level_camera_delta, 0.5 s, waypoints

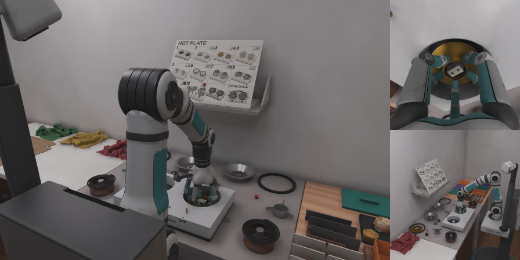R 22 572 833, -1 100 -1, 45 1 89, 49, tips 0 -31 147, 30 -9 147, 19 27 147, -19 27 147, -31 -10 146. Base. Camera 609, 0 33 94, 100 1 0

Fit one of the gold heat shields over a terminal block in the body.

R500508500500500500501t500499500i501500500m500501500r500501500l499500500 B500500500
